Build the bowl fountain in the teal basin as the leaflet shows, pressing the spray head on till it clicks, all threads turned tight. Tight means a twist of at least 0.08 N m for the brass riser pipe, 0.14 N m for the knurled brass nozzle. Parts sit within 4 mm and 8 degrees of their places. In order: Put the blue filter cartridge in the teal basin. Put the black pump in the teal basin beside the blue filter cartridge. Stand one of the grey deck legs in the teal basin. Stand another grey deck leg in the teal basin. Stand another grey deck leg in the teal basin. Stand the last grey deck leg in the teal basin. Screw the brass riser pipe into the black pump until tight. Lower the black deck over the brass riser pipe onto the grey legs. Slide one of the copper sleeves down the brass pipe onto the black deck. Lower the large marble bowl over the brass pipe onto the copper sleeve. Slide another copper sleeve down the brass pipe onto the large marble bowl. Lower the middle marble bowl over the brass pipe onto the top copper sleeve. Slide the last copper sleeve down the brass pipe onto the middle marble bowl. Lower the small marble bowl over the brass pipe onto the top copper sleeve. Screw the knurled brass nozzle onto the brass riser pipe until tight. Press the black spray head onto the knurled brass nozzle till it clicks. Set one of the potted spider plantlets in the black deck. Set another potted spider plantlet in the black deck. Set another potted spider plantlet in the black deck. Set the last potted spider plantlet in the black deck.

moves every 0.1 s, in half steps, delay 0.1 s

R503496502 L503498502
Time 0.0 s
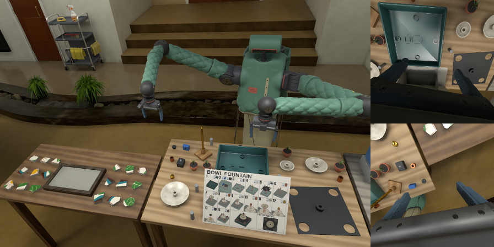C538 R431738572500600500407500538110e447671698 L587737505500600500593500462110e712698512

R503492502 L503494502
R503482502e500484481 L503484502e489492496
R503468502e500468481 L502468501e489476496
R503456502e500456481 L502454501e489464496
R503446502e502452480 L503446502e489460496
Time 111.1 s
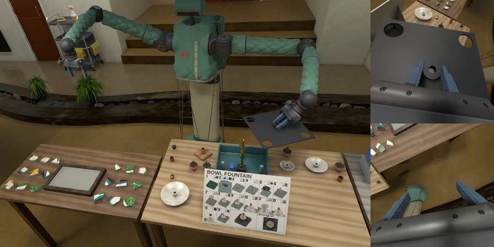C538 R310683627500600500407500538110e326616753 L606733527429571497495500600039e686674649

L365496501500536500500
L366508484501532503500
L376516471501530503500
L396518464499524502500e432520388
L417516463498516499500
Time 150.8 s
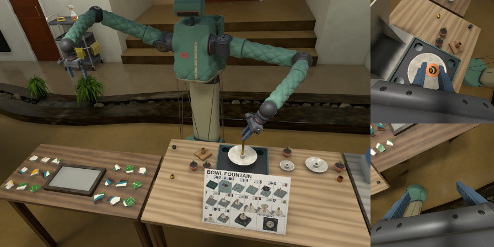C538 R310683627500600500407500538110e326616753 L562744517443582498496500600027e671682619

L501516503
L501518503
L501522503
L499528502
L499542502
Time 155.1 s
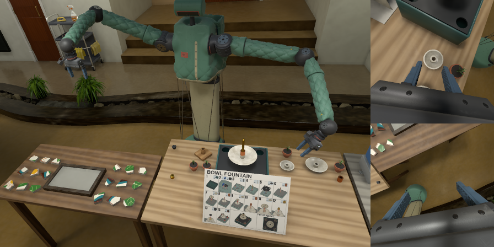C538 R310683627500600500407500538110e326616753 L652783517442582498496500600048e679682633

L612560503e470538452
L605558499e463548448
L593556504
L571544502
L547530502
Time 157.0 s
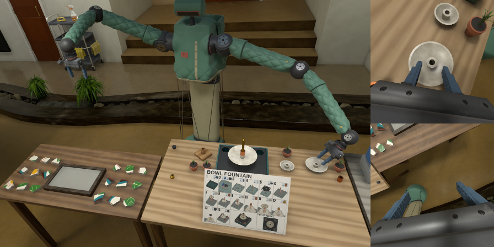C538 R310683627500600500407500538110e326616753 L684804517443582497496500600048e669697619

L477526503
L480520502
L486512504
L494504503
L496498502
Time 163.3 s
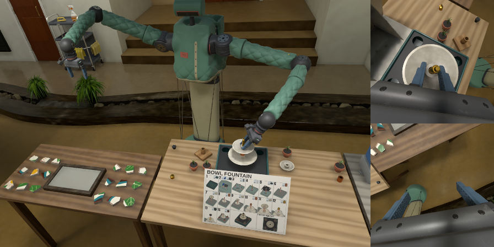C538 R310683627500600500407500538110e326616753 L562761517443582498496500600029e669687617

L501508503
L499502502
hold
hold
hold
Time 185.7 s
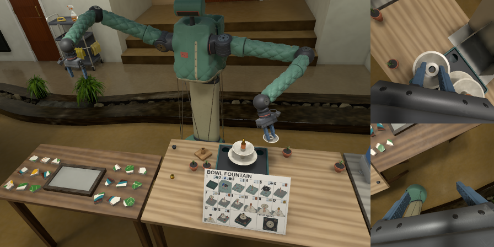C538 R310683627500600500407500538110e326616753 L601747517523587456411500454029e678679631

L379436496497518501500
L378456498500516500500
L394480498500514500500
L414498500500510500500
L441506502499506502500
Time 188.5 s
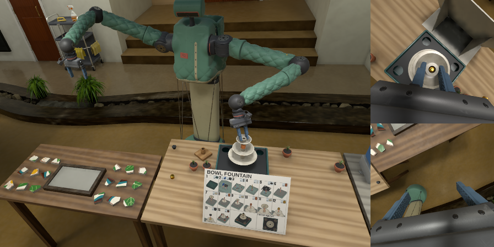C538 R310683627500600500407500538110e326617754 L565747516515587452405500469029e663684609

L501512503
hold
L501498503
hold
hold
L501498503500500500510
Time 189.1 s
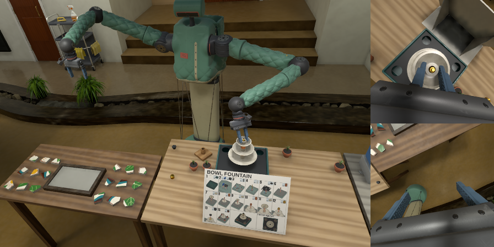C538 R310683627500600500407500538110e326617754 L565751516515587452405500469029e663685609

hold
hold
hold
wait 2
L498480511
L494462522
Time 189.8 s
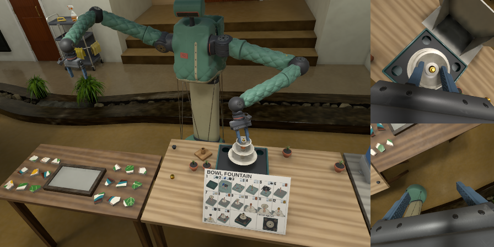C538 R310683627500600500407500538110e326617753 L565751516515587452405500469039e663685609

L486446531
L472446535502498501510
L441466525506494501500e460500453
L410498514508492502500e431508424
L389526504510490503500e408522408
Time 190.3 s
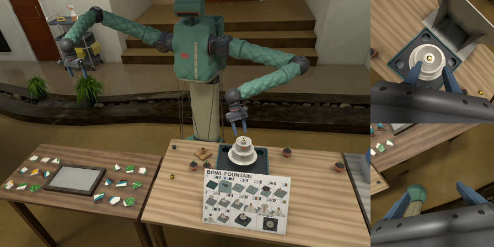C538 R310683628500600500407500538110e326617754 L558740523515587454405500468049e661684607

L387544498511486504500e402528410
L385552495515486506500
L390556493515484506500
L395556494514484508500
L394562495514484508500
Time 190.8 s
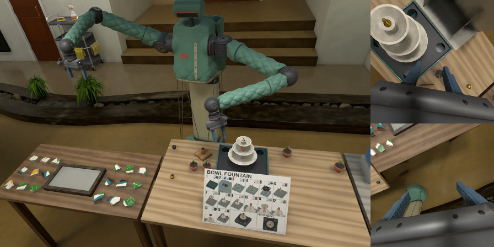C538 R310684627500600500407500538110e326617753 L529752521517593466410500457049e638690586

L396564492516484509500
L395566489514482511500e390544451
L398568488514482511500
L397570490514482511500
L398570488512484512500
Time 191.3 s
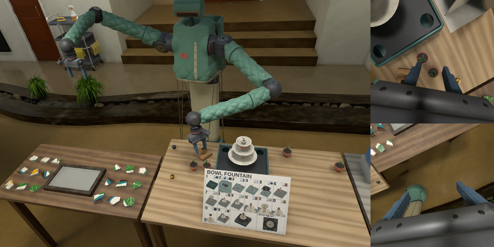C538 R310683627500600500407500538110e326617754 L500769519513597482418501443049e612701573

L399568489511484513500
L402568489512484512500
L401572490510486511500
L406572491508488510500e390548493
L413570490506490510500
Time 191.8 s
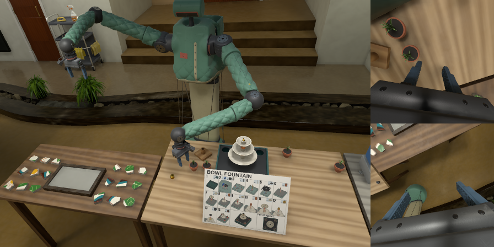C538 R310684627500600500407500538110e326617754 L473788516506600495427501432049e586715568

L429558491505492508500
L443550494503494506500
L465532496500496504500
L479520499
L493508500
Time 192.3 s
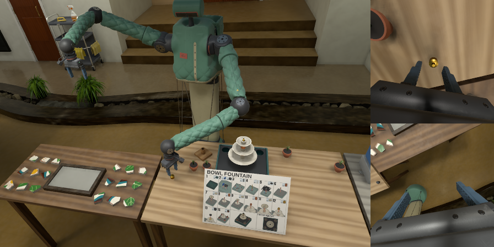C538 R310684627500600500407500538110e326617754 L455804514501600500432500427049e567723569

hold
hold
hold
L502512501502500501500
L501528503
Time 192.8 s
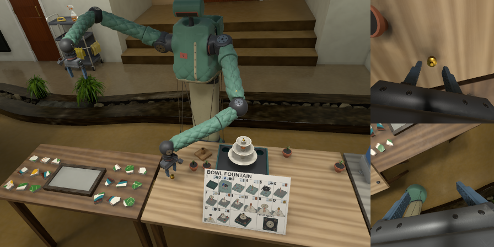C538 R310684627500600500407500538110e326617754 L454805514500600500432500426049e566724569

L501538503
L501534503
L503528502
L503518502
L503508502
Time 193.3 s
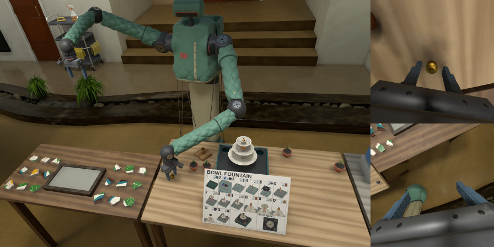C538 R310684627500600500407500538110e326617754 L453814514500600500432500426049e564728570

hold
hold
L503496499500500500469
hold
L502496501
hold
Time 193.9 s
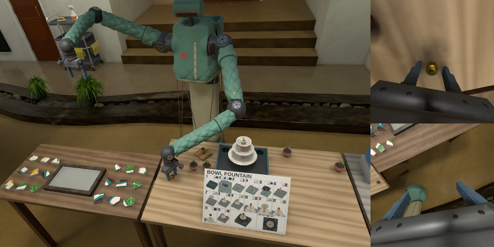C538 R310684627500600500407500538110e326617754 L453815514500600500432500426048e563729571

hold
hold
hold
L503496502500500500490
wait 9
L503474502
L506448501500498500500
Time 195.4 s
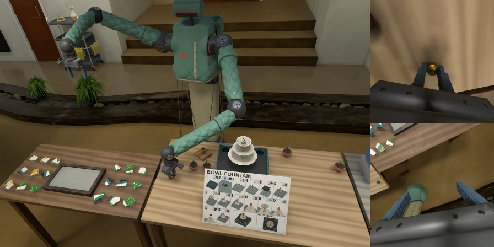C538 R310684627500600500407500538110e326617754 L454815514500600500432500426026e563729571

L521416501500494500500
L540402503500490500500
L563392503500486500500
L584394503502482501500
L596402503502478501500
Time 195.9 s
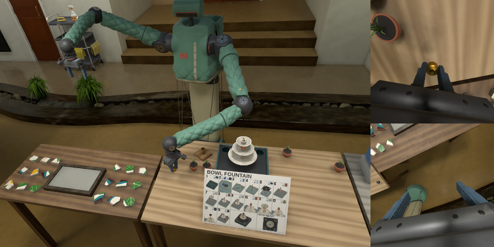C538 R310684627500600500407500538110e326617754 L461795514500600500437500422026e575720568

L605408504502476501500e584458503
L608416506501476498500
L611420505501474498500
L615424505503472499500
L618430505502472501500
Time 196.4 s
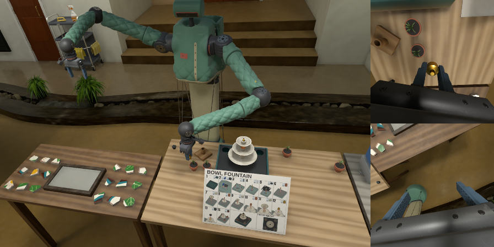C538 R310683627500600500407500538110e326617754 L487772515500600500455500411026e601709571

L621434504500472500500
L625438504500472500500
L627440505502472501500
L624444506503474499500e580470542
L628446504501476498500e575464542
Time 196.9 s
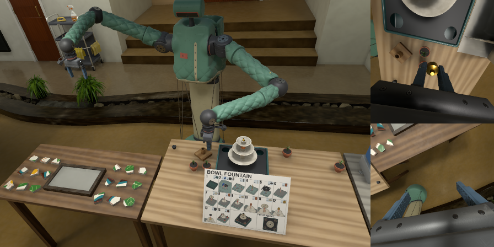C538 R310683627500600500407500538110e326617754 L518756516499600500479500402026e627701581

L628450504500478500500
L627456505500478500500
L620460506500482500500
L606468505501486498500
L583478505501490498500
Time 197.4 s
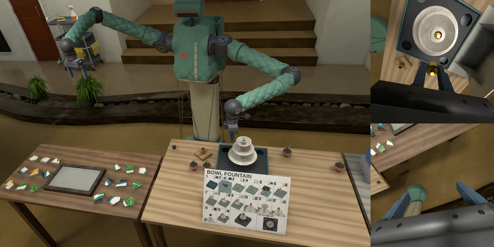C538 R310683627500600500407500538110e326617754 L550744517499600500499500400026e650692596

L559484502500494500500
L537488503500496500500
L517492503
hold
hold
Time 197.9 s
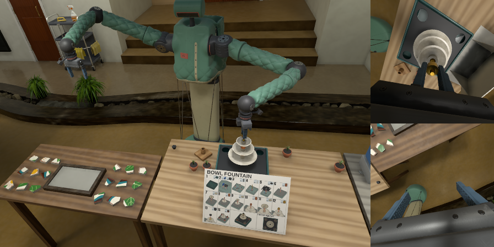C538 R310683627500600500407500538110e326617754 L564741517500600500504500400026e658689603

hold
hold
hold
L501498503
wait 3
Re499486478 L499508502e490498489
L499518502
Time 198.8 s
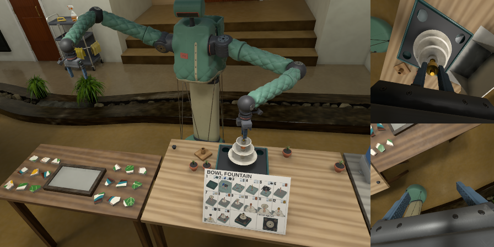C538 R310683627500600500407500538110e326617754 L564741517500600500504500400026e658689603

L501520503
L502518504
L501512503
L501510503
hold
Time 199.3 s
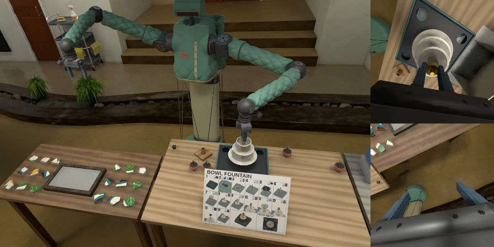C538 R310683627500600500407500538110e326616754 L564746517500600500504500400026e657689603

hold
L501498503
hold
L501498503500508500500
L502498501500546500500
L500498500500586500500
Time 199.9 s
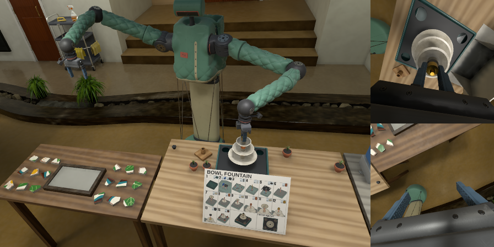C538 R310683627500600500407500538110e326616754 L564747517500600500499500400026e657690603

L500498500500608500500
L501498503500612500500
L501498503500614500500e490500489
L500498500500614500500
L500498500500614500500
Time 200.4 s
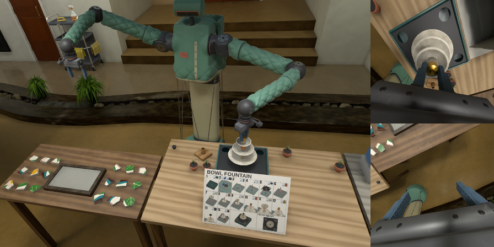C538 R310683627500600500407500538110e326616754 L564747517500600500416501445026e657690603

L499498502500612500500
L501498503500612500500
L501498503500614500500e492496490
L501498503499612502500
L499498502499612502500
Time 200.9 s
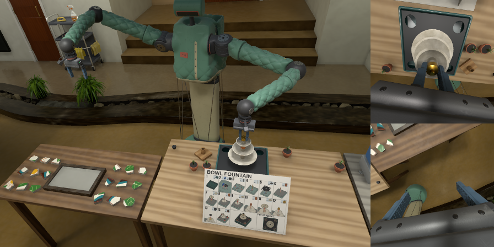C538 R310683627500600500407500538110e326616753 L564747517501600500410500543026e657689603

L499498502500614500500
L499498502500614500500
L499498502500610500500
L500498504499612502500e490496489
L500498504499612502500
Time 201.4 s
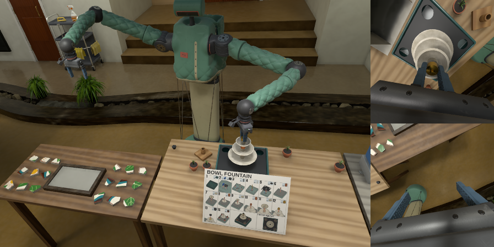C538 R310683627500600500407500538110e326616753 L564747517500600500489500599026e657689603

L501498503499614502500
L501498503500612500500
L501498503500614500500
L501498503500612500500
L501498503499612502500
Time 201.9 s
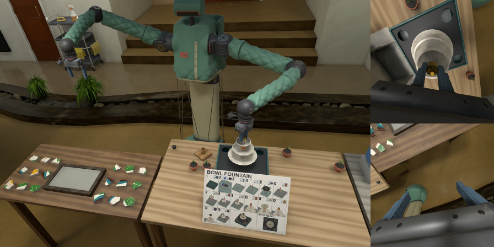C538 R310683627500600500407500538110e326616754 L564747517500600500579500561026e657688603

L501498503499614502500e490500489
L501500503499610502510
L501500503499576502508
L499498502499532502500
hold
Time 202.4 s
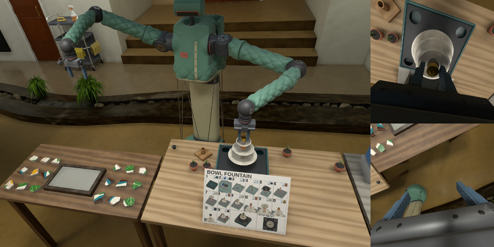C538 R310683627500600500407500538110e326616754 L564747517499600500598501481034e658688603

L501496503500498500500
L501498503500464500500
L502498501500420500500
L502496501500394500500e488504488
L501496503501388498500
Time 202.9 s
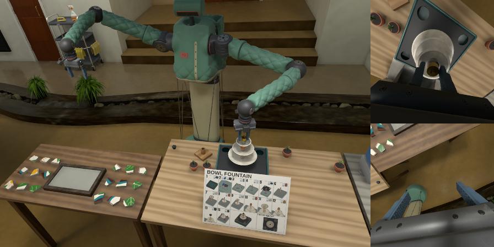C538 R310683627500600500407500538110e326616754 L564747517499600500598501517034e658688603

L501498503500388500500
L501500503500390500500
L502498501500388500500e490502489
L500496500500388500500
L501494503500390500500
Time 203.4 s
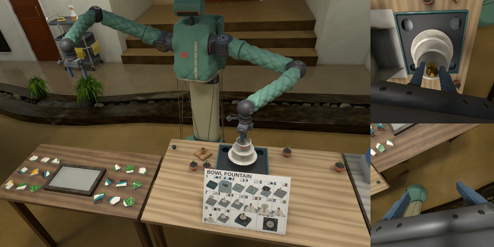C538 R310683627500600500407500538110e326616754 L564747517500600500537500593034e657688603

L501496503500390500500
L501498503498388499500
L501498503498388499500
L501498503500390500500e490502489
L502496501500388500500
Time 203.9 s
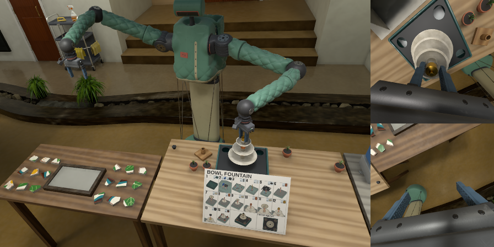C538 R310683627500600500407500538110e326616754 L564747517500600500441500581034e657689603

L502496501500386500500
L501498503500388500500
L501498503500388500500
L501496503500388500500e488502488
L501496503498386499500
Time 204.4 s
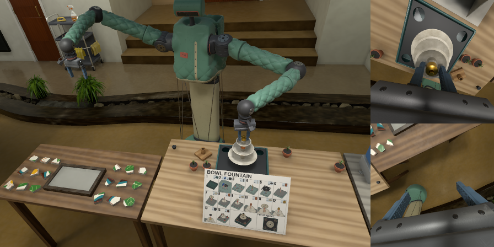C538 R310683627500600500407500538110e326616754 L564747517500600501400500493034e657690603

L501496503498386499500
L501498503500388500500
L501498503499388502500
L501498503500390500500
L502498501500388500486e488504488
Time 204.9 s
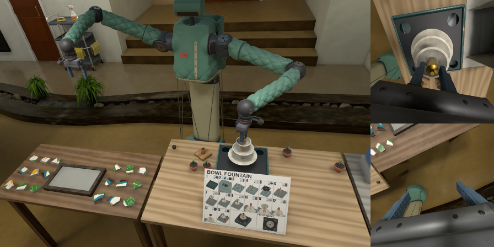C538 R310683627500600500407500538110e326616754 L564747517500600500454500411034e657690603

L500496500500418500500
L501496503500458500500
hold
L501498503
L501498503500500500491
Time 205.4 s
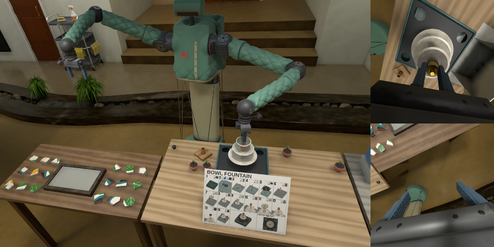C538 R310683627500600500407500538110e326616754 L564747517500600500500500400026e657690603

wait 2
L501498503500508500500
L501498503500546500500
L502498501500586500500
L502498501500608500500
L501498503500612500500
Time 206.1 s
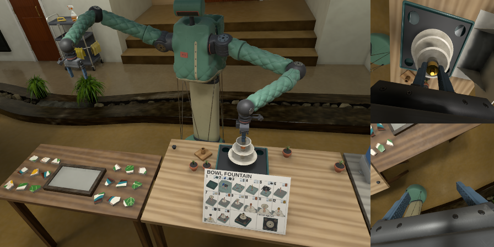C538 R310683627500600500407500538110e326616754 L564747517500600500470500405026e657690603

L501498503500612500500e492498490
L501498503500614500500
L502498501500610500500
L499498502500612500500
L499498502500612500500
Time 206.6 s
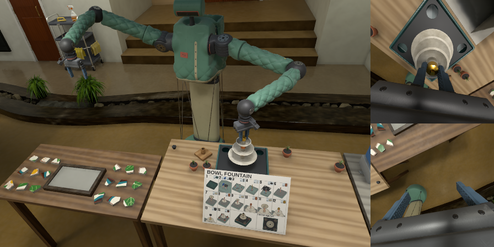C538 R310683627500600500407500538110e326616754 L564747517500600500403500476026e657689603

L501498503500614500500e490498489
L502498501500610500500
L501498503499610502500
L499498502500610500500
L499498502500610500500
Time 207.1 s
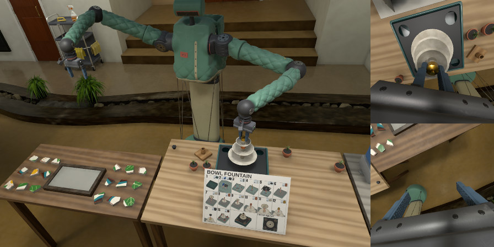C538 R310683627500600500407500538110e326616753 L564747517500600500429500570026e657689603

L499498502500612500500
L501498503499612502500e490500489
L501498503499614502500
L501498503500612500500
L501498503500610500500
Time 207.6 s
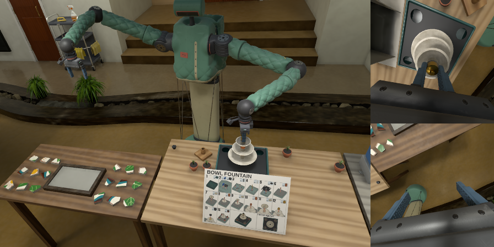C538 R310683627500600500407500538110e326616754 L564747517500600500522500598026e657688603

L499498502500612500500e490500489
L501498503500614500500
L501498503500612500500
L501498503500610500500
L499498502500608500510
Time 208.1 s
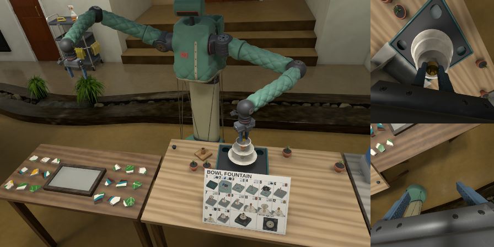C538 R310683627500600500407500538110e326616754 L564747517500600500594500533026e657688603

L499498502500576500508
L501498503499532502500
hold
L502498501500496500500
L501498503500462500500e490500489
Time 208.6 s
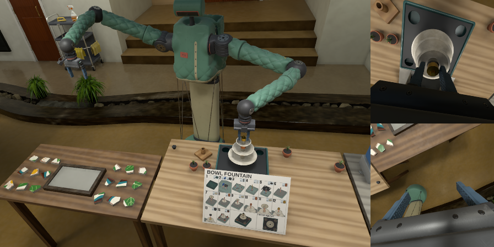C538 R310683627500600500407500538110e326616754 L564747517500600500598500480034e658688603

L501498503500420500500
L502496501500394500500
L500496500500390500500
L501496503500390500500e490502489
L501498503499388502500
